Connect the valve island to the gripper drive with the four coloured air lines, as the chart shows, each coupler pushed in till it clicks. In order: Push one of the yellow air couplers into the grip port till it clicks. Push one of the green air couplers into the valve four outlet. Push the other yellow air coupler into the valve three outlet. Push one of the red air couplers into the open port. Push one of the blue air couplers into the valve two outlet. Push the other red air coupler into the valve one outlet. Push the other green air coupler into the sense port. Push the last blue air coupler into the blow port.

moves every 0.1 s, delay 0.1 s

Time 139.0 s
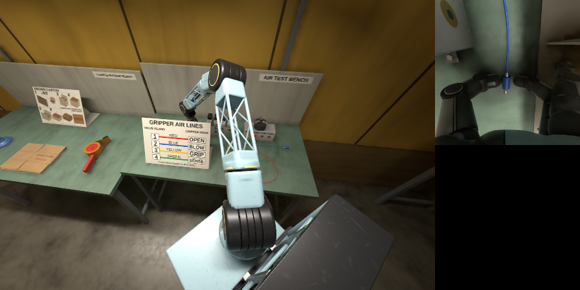C549 R458723458505600494473496404023t500475657i530609670m500521659r470614665e510575398

R502496499506506513500i500516487r500509493
R501497499506506514500i500510492r500506494
R502499499505506514500i500505495m500501500r500503497
R503500500505506515500i500502498r500502498
R502500500504505513500r500503497
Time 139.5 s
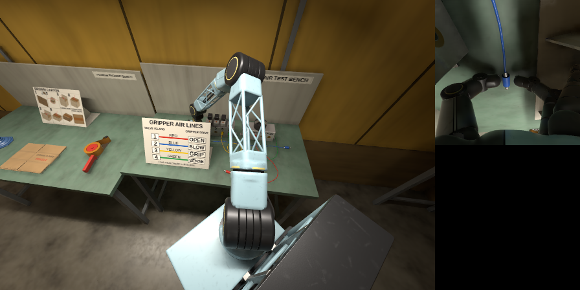C549 R458721458480598504463497407024t500475657i530623658m500523660r470621660e525570396

Rr500505496
hold
hold
Rr500501499
hold
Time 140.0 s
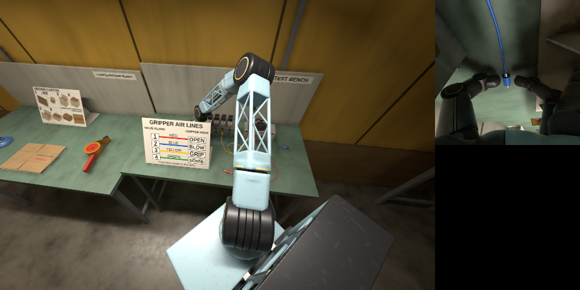C549 R458721458472596508460496408025t500475657i530625657m500523660r470625657e534570396

hold
R500501500
R501502500
R501503500
R501504500500499500500
R500504499
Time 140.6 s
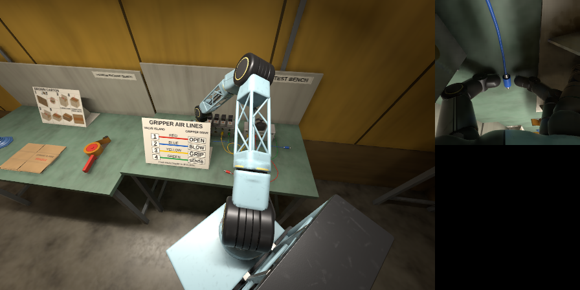C549 R459722458472596508460496408025t500475657i530625657m500523660r470625657e534571396

R500504499
R500504500
R500505500
R500505500
R500500500t500499501
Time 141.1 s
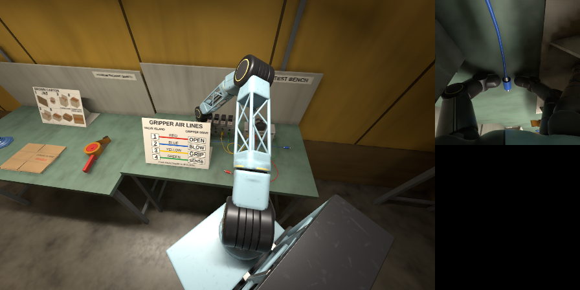C549 R458724458472596507461495408024t500476656i530626656m500523660r470625657e534573397

Rt500499502
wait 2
Ri500498502
Rt500499501
R500501499t500502500i500499501m500498500
Rt500505500m500495500
